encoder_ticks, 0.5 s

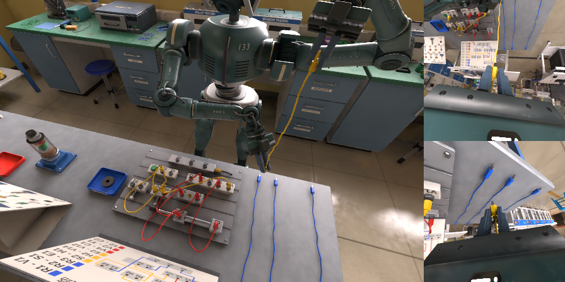R joints 73 -8 -93 91 37 -68 64, 407 227 105, 48 45 -75, -68 73 1, 13. L joints 134 70 -75 118 110 -97 36, 361 259 492, 61 -23 -76, 35 94 0, 13. Torso joints 387. Base. Camera 860 141 710, -65 -17 -74, -27 96 1
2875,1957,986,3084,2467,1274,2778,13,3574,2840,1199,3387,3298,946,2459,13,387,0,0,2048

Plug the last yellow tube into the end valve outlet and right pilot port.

2915,2104,1037,3330,2479,1101,2898,0,3543,2818,1178,3468,3252,999,2561,0,386,0,0,2048
